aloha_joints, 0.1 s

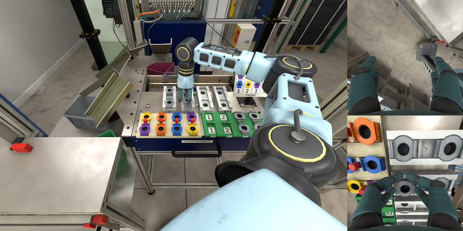R joints 79 78 -80 97 88 -90 61, 453 -424 60, 0 0 -100, 74 -67 0, 5, tips 19 -12 128, 19 10 127, -19 28 131, -19 -29 131. L joints 8 145 1 69 -39 115 -102, 328 464 448, 0 0 -100, 0 -100 0, 112, tips 19 66 131, 19 -66 131, -19 -66 131, -19 66 131. Torso joints 706. Base. Head -42 48. Camera 111 -53 504, 50 -45 -75, -67 -74 0
[0.132, 2.527, 0.026, 1.209, -0.677, 2.008, -1.775, 1.00, 0.019, 0.066, 0.131, 0.019, -0.066, 0.131, -0.019, -0.066, 0.131, -0.019, 0.066, 0.131, 1.381, 1.356, -1.392, 1.696, 1.532, -1.567, 1.068, 0.05, 0.019, -0.012, 0.128, 0.019, 0.010, 0.127, -0.019, 0.028, 0.131, -0.019, -0.029, 0.131, 0.706, 0.000, 0.000, 0.000, -0.732, 0.839]

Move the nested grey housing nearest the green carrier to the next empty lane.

[0.133, 2.527, 0.026, 1.210, -0.677, 2.008, -1.775, 1.00, 0.019, 0.066, 0.131, 0.019, -0.066, 0.131, -0.019, -0.066, 0.131, -0.019, 0.066, 0.131, 1.419, 1.372, -1.356, 1.717, 1.554, -1.639, 1.072, 0.01, 0.019, -0.010, 0.128, 0.019, 0.007, 0.126, -0.019, 0.008, 0.126, -0.019, -0.009, 0.126, 0.706, 0.000, 0.000, 0.000, -0.730, 0.838]
